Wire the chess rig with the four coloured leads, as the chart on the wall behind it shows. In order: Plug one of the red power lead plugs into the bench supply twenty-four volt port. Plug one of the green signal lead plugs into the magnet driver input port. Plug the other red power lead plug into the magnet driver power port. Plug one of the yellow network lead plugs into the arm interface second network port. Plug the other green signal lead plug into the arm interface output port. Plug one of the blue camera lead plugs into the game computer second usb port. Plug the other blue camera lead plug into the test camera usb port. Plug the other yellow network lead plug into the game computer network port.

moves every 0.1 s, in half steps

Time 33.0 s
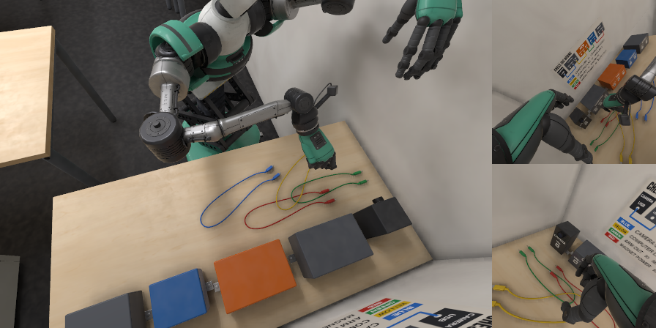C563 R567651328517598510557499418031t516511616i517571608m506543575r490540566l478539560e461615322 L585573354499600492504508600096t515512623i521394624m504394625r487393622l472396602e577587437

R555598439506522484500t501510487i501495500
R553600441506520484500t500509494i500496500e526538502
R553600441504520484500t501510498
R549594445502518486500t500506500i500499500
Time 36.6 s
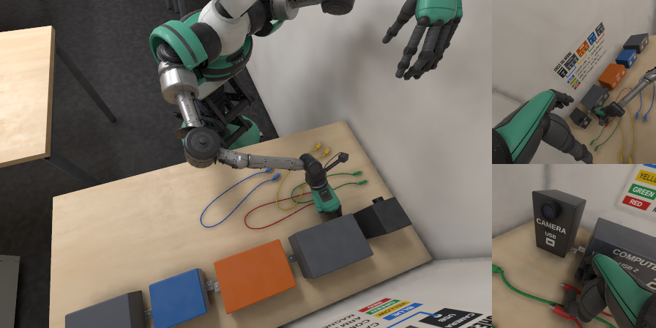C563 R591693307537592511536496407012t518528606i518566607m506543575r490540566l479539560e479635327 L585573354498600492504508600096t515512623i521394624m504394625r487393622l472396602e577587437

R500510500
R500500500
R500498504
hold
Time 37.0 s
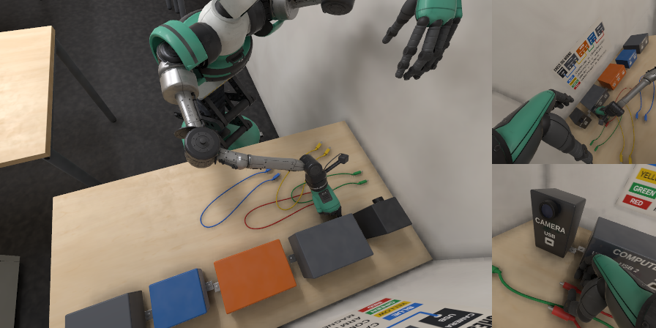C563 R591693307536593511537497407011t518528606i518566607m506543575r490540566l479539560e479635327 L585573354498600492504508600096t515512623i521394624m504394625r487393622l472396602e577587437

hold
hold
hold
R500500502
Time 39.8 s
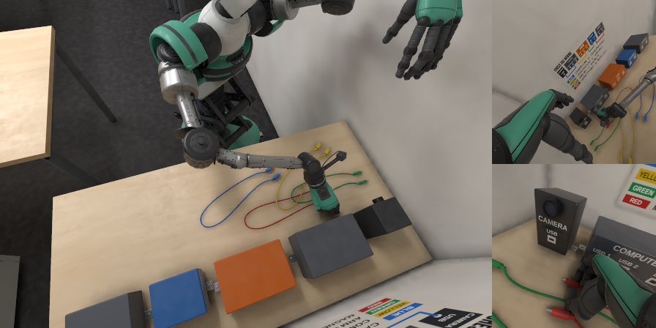C563 R590694309537592511537496407004t517533606i518560608m506543574r490540566l479539560e479635327 L585573354498600492504508600096t515512623i521394624m504394625r487393622l472396602e577587437

Rt500501500
Rt500502500i500495500
Rt500503500i500495500
Rt500499500i500499500
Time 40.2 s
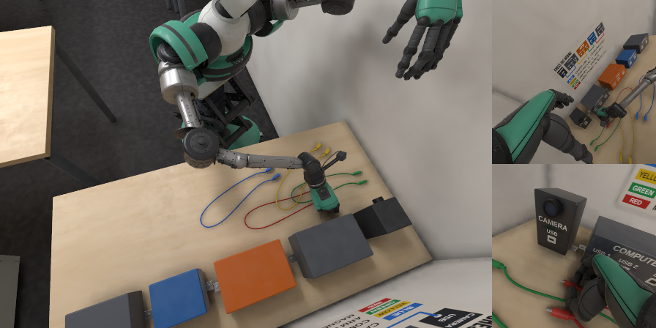C563 R590694309537592511537496407001t517534607i518556609m506543574r490540566l479539560e479635327 L585573354498600492504508600096t515512623i521394624m504394625r487393622l472396602e577587437

Rt501503497i501496497m500500499r500500499l500501499
Rt501508495i502493495m500500497r500500497l501500497
Rt501511494i502491494
Rm500500497r500500497l501501497
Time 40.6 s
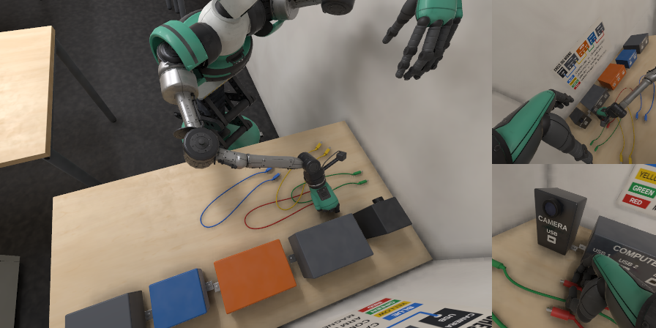C563 R590694309536592511537496407001t518534606i520556608m506543572r490540564l479539557e479635327 L585573354498600492504508600096t515512623i521394624m504394625r487393622l472396602e577587437

Rt501512494i502489494m500500497r500500497l501501497
Rm500500497
Rm500500497r500500497l500500498
hold
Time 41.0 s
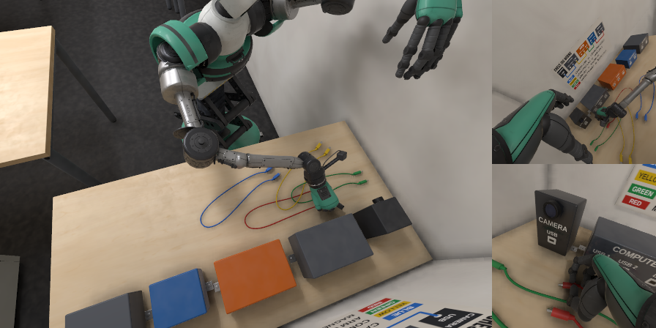C563 R590693309537592511537496407000t517537605i526552607m506543569r490540561l479540554e479635327 L585573354498600492504508600096t515512623i521394624m504394625r487393622l472396602e577587437

Rt502509496m500500497r500501497l500500498
Rt501504499i496498500m500500497l500501498
R500502500t500496503i495502503m500500507r500500507l500499506
R502500498t500499501i496501501m500500508r500500507
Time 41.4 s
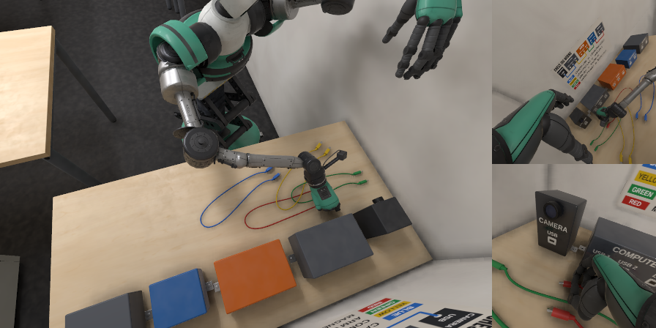C563 R590693310537592511537496407000t517539604i520551606m506543570r490540562l479539556e479635327 L585573354498600492504508600096t515512623i521394624m504394625r487393622l472396602e577587437

R506500496t501502500i499498500m500500505r500500504l500499504
R514500492t501504499i500497499m500501498r500501498l500501499
R516500492m500500497
R510500496m500500497r500500498l501501498
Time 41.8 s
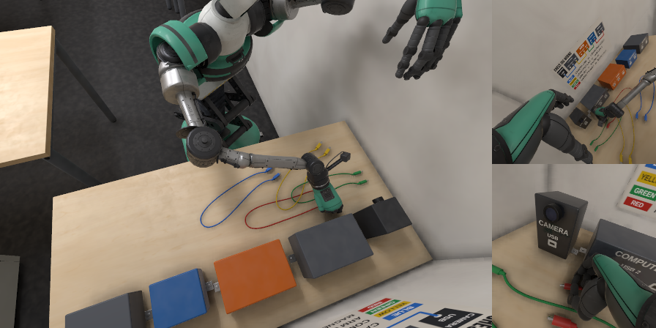C563 R592692308537592511537497407000t517539605i519551607m507543570r490541562l478540557e481635328 L585573354498600492504508600096t515512623i521394624m504394625r487393622l472396602e577587437

Rt501504499i501497499m500500498r500500498
Ri501496498l500500498
R500500500i501497498l500500499
R498498500500496500500t501500500i500502500m500500501r500500501l500500501
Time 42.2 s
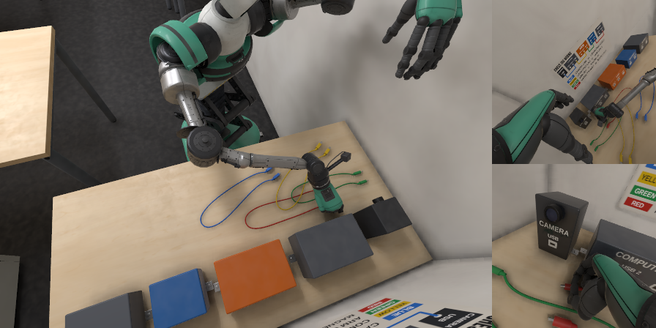C563 R593692308537592511537497407000t517540605i520550607m507544569r490541561l479540555e481635328 L585573354498600492504508600096t515512623i521394624m504394625r487393622l472396602e577587437

R498498500500492500500t500493501i498510501m500500504r499500503l500499503
R498496500500488500500t500489501i497514501m500500506r499500504l500499504
R498494500500486500500i498512501
R498494500500488500500r500500502
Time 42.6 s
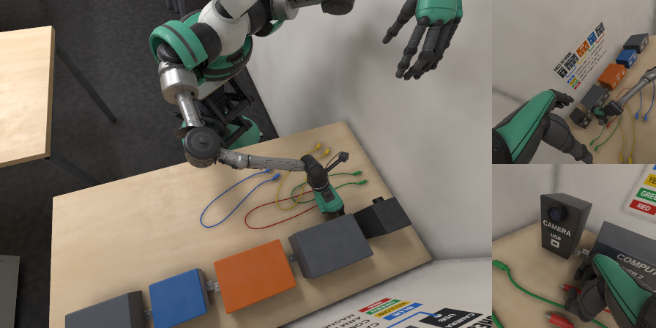C563 R592692308535593514544497410009t517530606i518564608m507544574r490541565l478539559e480634327 L585573354498600492504508600096t515512623i521394624m504394625r487393622l472396602e577587437

R498496502500490500500r500500502
hold
hold
R500498500
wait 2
R498498498
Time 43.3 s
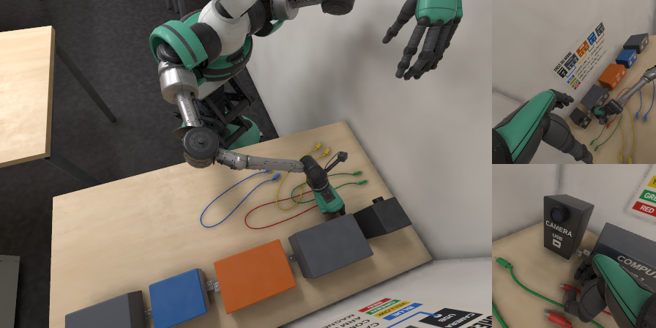C563 R592691308535593515547497412011t517529606i518565608m507544575r490541566l478539559e479634327 L585573354498600492504508600096t515512623i521394624m504394625r487393622l472396602e577587437

hold
hold
hold
R500500502
R498502504
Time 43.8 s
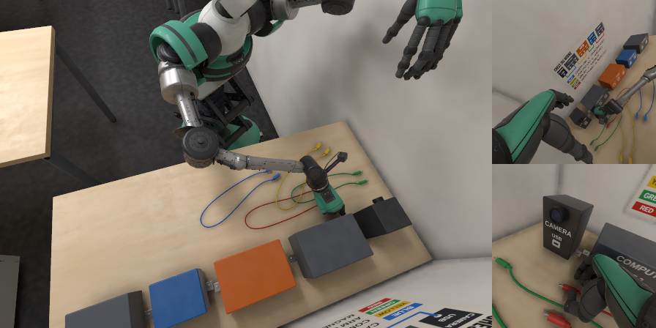C563 R592691308535593515547497412011t517529606i518565608m507544575r490541566l478539559e478634327 L585573354498600492504508600096t515512623i521394624m504394625r487393622l472396602e577587437

R494506506
R494508506
R496510504
R500510502
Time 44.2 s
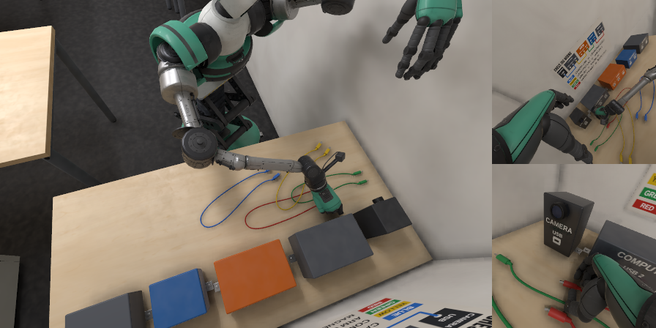C563 R591693309535593515547497412011t517529606i518565608m507544575r490541566l478539559e478635327 L585573354498600492504508600096t515512623i521394624m504394625r487393622l472396602e577587437

R500512500
R500512500
R498512500
R500508500
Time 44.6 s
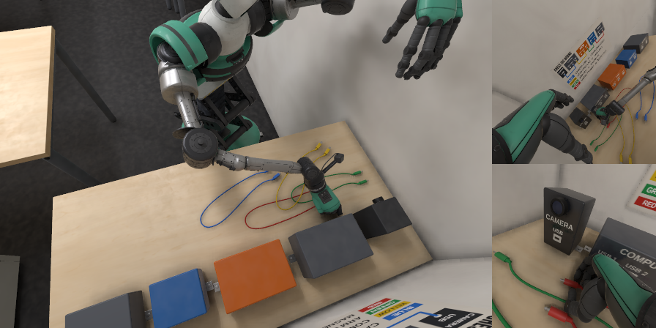C563 R591695309535592515547497412011t517529606i518565608m507544575r490541566l478539559e478636327 L585573354498600492504508600096t515512623i521394624m504394625r487393622l472396602e577587437

R500498500
R500498500
hold
hold
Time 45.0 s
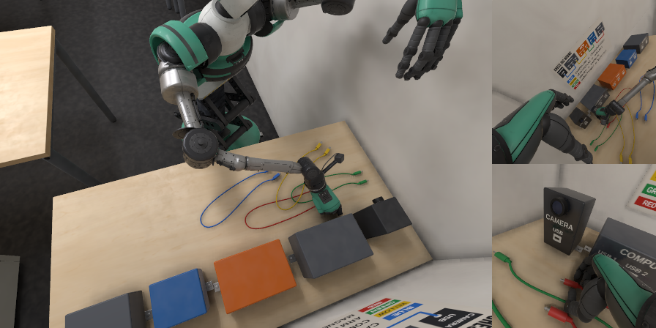C563 R591695309535593515547497412011t517529606i518565608m507544575r490541566l478539559e478635327 L585573354498600492504508600096t515512623i521394624m504394625r487393622l472396602e577587437

Rt500500501
hold
hold
hold
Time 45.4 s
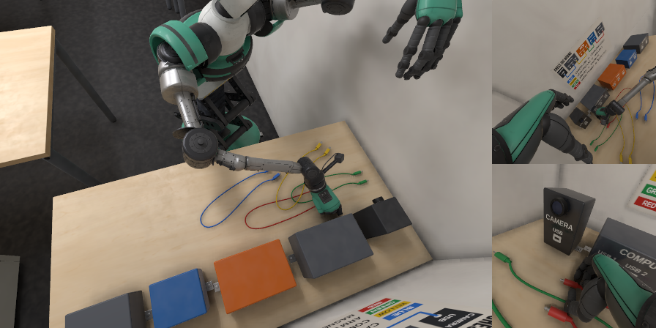C563 R591695309535593515547497412011t518529607i518565608m507544575r490541566l478539559e478635327 L585573354498600492504508600096t515512623i521394624m504394625r487393622l472396602e577587437

hold
Rt500504500i500495500
Rt500505500
Ri501495500
Ri501495500
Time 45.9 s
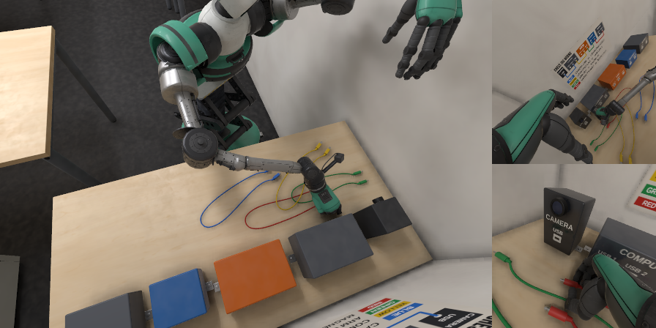C563 R591695309535593515547497412005t518532607i518561608m507544575r490541566l478539559e478635327 L585573354498600492504508600096t515512623i521394624m504394625r487393622l472396602e577587437

Ri501495500
Rt500502500i501495500
Ri500500499
Rt500503498i500496498m500500499r500500499
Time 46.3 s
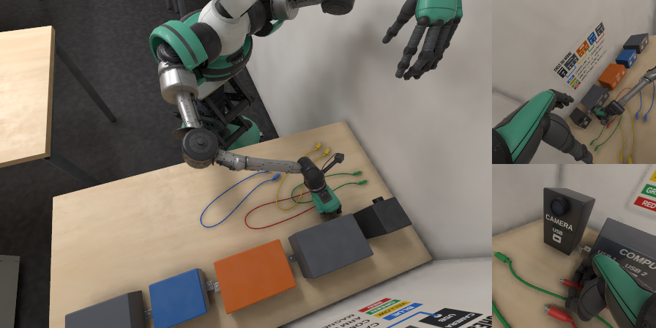C563 R591695309535593515547497412002t518534607i519557608m507544575r490541566l478539559e478635327 L585573354498600492504508600096t515512623i521394624m504394625r487393622l472396602e577587437

Rt500507495i501492495m500500497r500500497l501501498
Rt501511494i502488494
Rm500500497r500500497l501501497
Rm500500497r500500497
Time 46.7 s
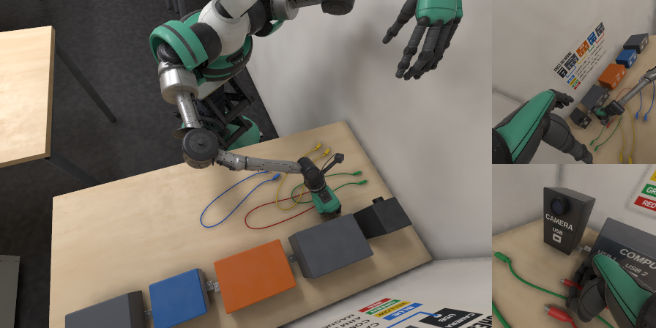C563 R591695309535593515547497412000t518535606i519555608m507544571r490541563l479540557e478636327 L585573354498600492504508600096t515512623i521394624m504394625r487393622l472396602e577587437

Rt501508496i502491496m500500497l500500498
Rt500505498i501494498m500500497r500500497l500500498
Rm500500497l500500498
R500498500m500500497r500501497l500501498
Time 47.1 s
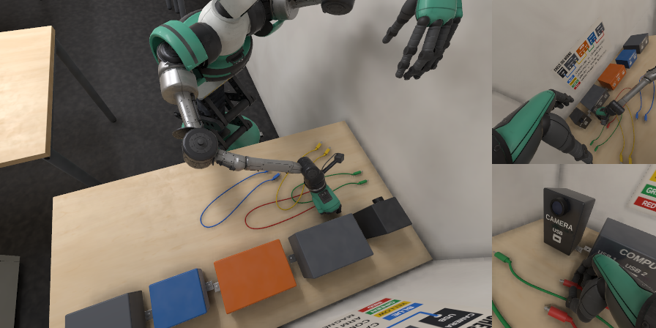C563 R591695309535593515547497412000t518534607i519555608m507544568r490541560l479540554e478635327 L585573354498600492504508600096t515512623i521394624m504394625r487393622l472396602e577587437

R498478504m500500497r500501497l500501498
R494452510500502500500
R472424508500512500500i501494496m500500497r500501498l500501498
R444412501500526500500m500501498r500501498
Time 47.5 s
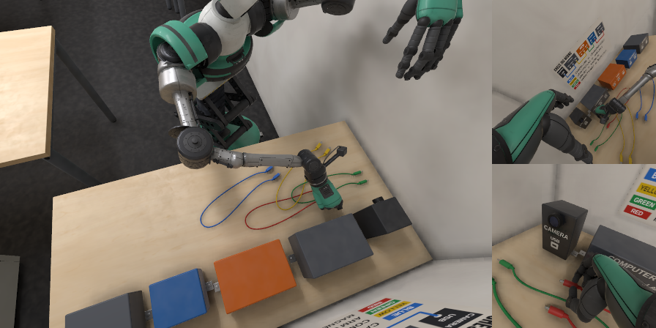C563 R587684310536593513542496409000t518534607i519555608m507544564r490542557l478542552e475632325 L585573354498600492504508600096t515512623i521394624m504394625r487393622l472396602e577587437

R416414489500542500500t501507496i502493495
R402426482500552500500t501509495i502492495m500501499r500501499
R394436476502556502500t501510495i502491495
R392438476502558502500t501511494i501490494
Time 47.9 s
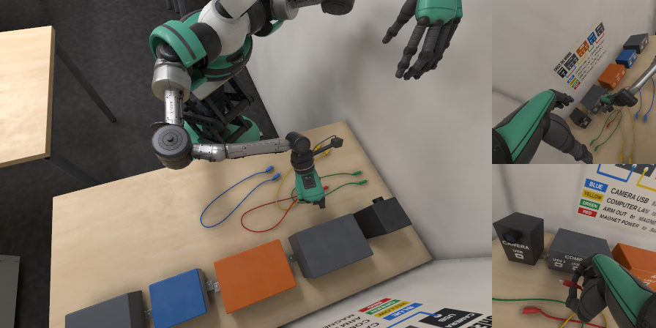C563 R571671307538592502513496401001t518534606i520555608m507545563r490543556l478542551e463626322 L585573354498600492504508600096t515512623i521394624m504394625r487393622l472396602e577587437

R390440476502556502500t501512494i501489493
R388444476500554502500
R386452474502550502500
R382460472502546502500
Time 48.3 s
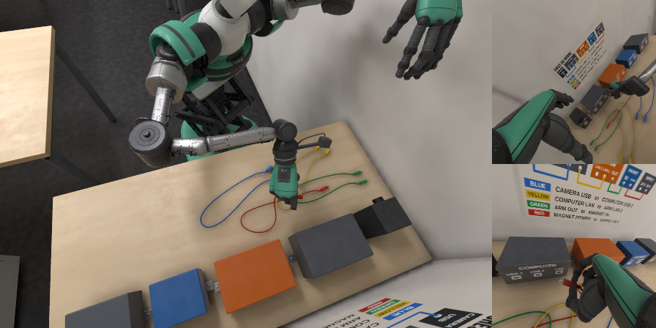C563 R548660301536592488476497403001t518534606i521555608m507545563r490543556l478542551e452623322 L585573354498600492504508600096t515512623i521394624m504394625r487393622l472396602e577587437

R380470470502540502500
R378476470502536502500
R376480470504532502500
R376480470504532502500
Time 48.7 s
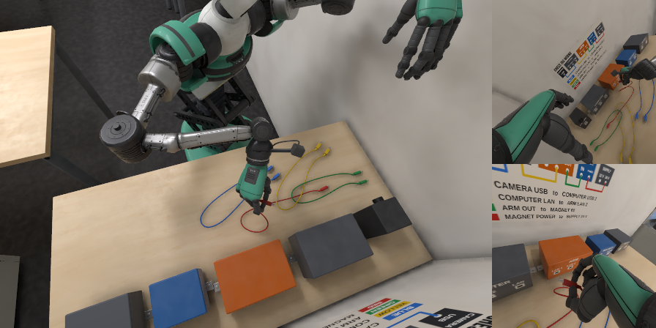C563 R521654294531593480450498413001t518534607i521555608m507545563r490543556l478542551e436621324 L585573354498600492504508600096t515512623i521394624m504394625r487393622l472396602e577587437

R376482470504532502500
R378482470504532502500
R379482468504530502500
R378482470504530502500
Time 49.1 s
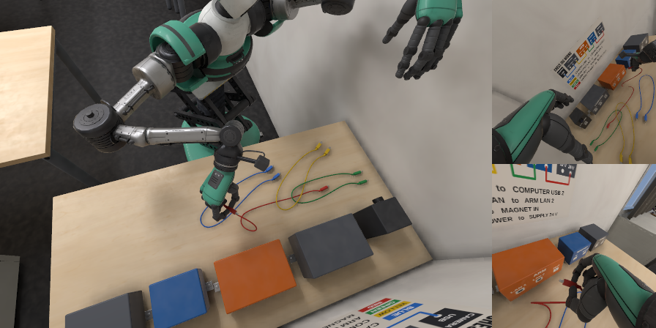C563 R497651288526593476433500426001t518534607i521555608m507545563r490543556l478542551e420620330 L585573354498600492504508600096t515512623i521394624m504394625r487393622l472396602e577587437

R376482470502530500500t501509495i499491495
R378482470502530500500t501505497i499494497
R378482470502530502500i500495497
R380484470502528502500e449506543
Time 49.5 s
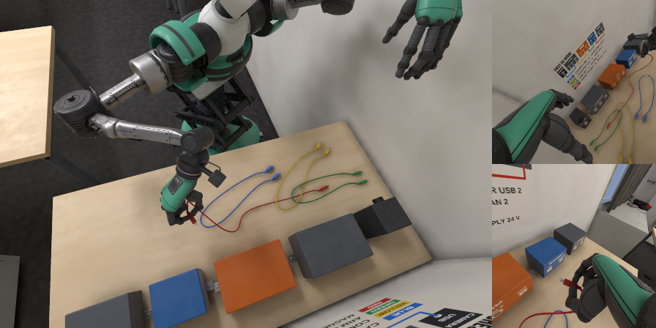C563 R472647282521594473419500441001t518534606i519555608m507545563r490543556l478542551e406619340 L585573354498600492504508600096t515512623i521394624m504394625r487393622l472396602e577587437

R379488468502522502500
R379492466502516500500
R377494466500512500500
R379496468500510500500e457506557
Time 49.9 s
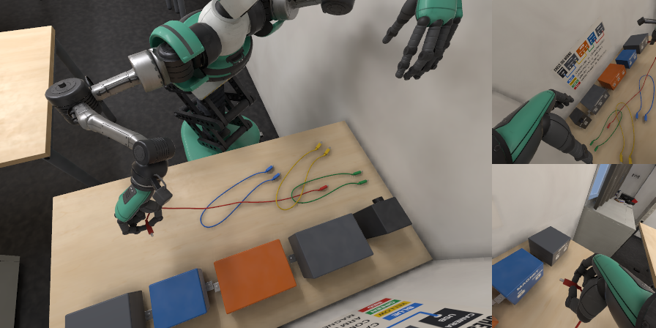C563 R447646275518594472413501450001t518534606i519555608m507545563r490543556l478542551e396620351 L585573354498600492504508600096t515512623i521394624m504394625r487393622l472396602e577587437

R379498468e463508555
R379500466500506502500t501506497i501494496e469506549
R379500466498506502500t501507497i501493496e475504544
R379500466498506500500t500508496i501492495e481504536
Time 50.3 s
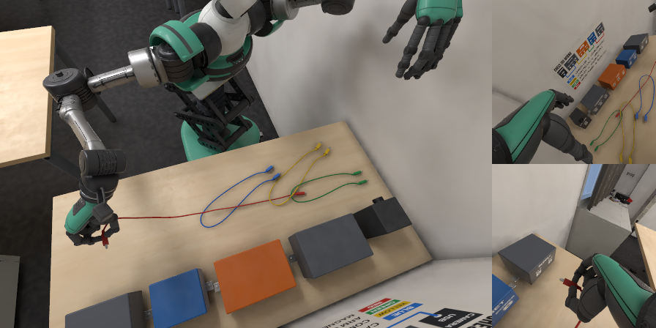C563 R423646268516594471411501453001t519534606i519555608m507545563r490543556l478542551e390621361 L585573354498600492504508600096t515512623i521394624m504394625r487393622l472396602e577587437

R379500466498506500500t500509495i501491495e485504530
R379498466500506500500t501510495i502490495e492502518
R379498466500506502500t501511494i502489494e496500508
R381498466498506502500e498500504
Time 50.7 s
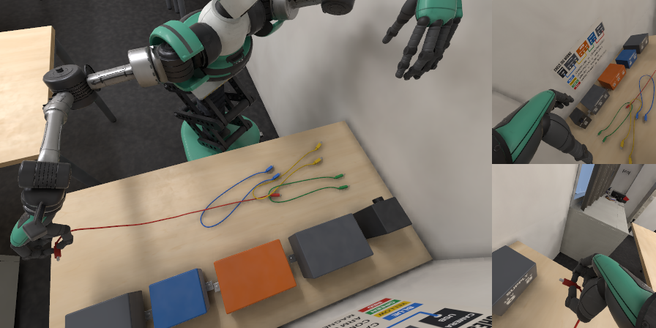C563 R398646261515595471410501457001t519534606i522555609m507545563r490543556l478542551e388622365 L585573354498600492504508600096t515512623i521394624m504394625r487393622l472396602e577587437

R387498466498506500500i500489493e502498496
R393498468498506500500t501512494e504496492
R410500472e506496488
R430500479498504502500e506496488
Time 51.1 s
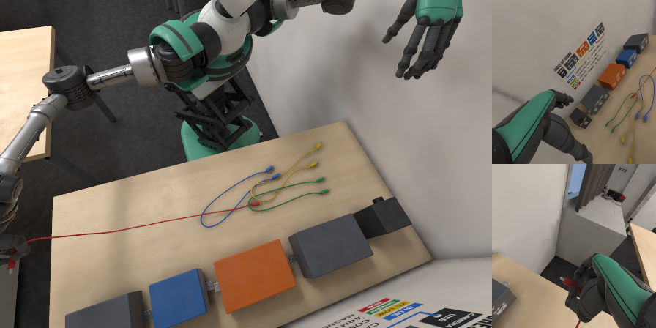C563 R379646256515594470409502460000t519534606i519555608m507545563r490543556l478542551e388621364 L585573354499600492504508600096t515512623i521394624m504394625r487393622l472396602e577587437

R458500487e506502488
hold
Rt501510495i502490494
Rt500507497i501493496
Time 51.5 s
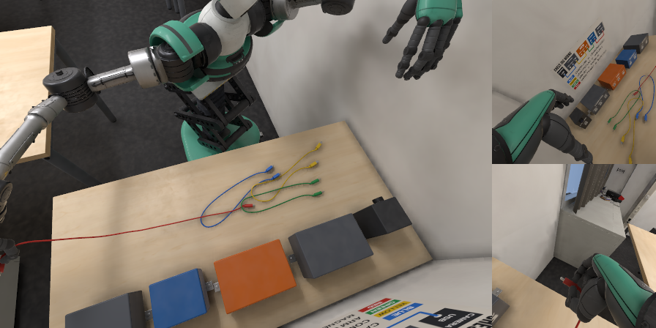C563 R374646254514594470408501461000t519534606i519555608m507545563r490543556l478542551e389621362 L585573354498600492504508600096t515512623i521394624m504394625r487393622l472396602e577587437

Rt500505498i501495497
hold
hold
hold
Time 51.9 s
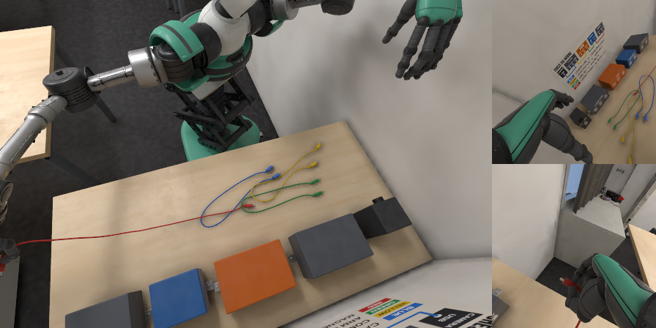C563 R374646254514594469408501461001t519534607i519555609m507545563r490543556l478542551e389621362 L585573354498600492504508600096t515512623i521394624m504394625r487393622l472396602e577587437

hold
hold
hold
hold
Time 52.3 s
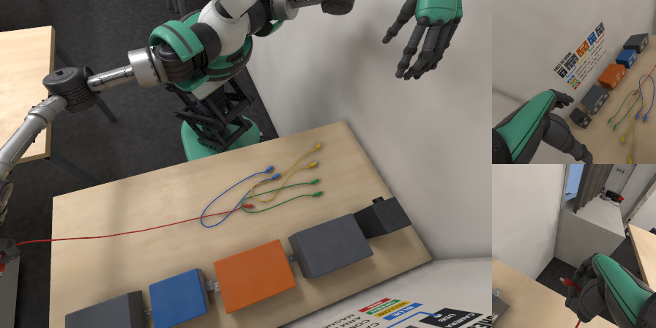C563 R374646254514594469408501461001t519534607i519555609m507545563r490543556l478542551e389621362 L585573354498600492504508600096t515512623i521394624m504394625r487393622l472396602e577587437

hold
hold
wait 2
R500500502
hold
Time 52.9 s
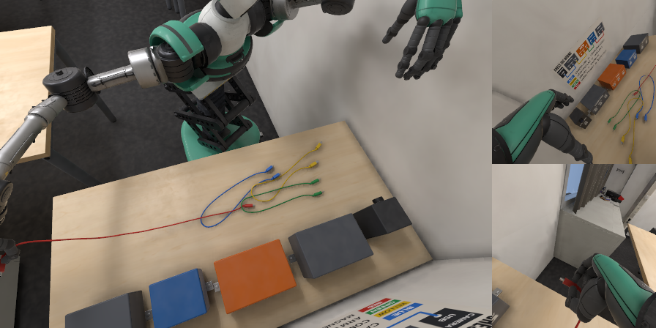C563 R374646254514594469408501461001t519534607i519555609m507545563r490543556l478542551e389621362 L585573354498600492504508600096t515512623i521394624m504394625r487393622l472396602e577587437

hold
hold
R514518500500502500500
R532538501500504500500
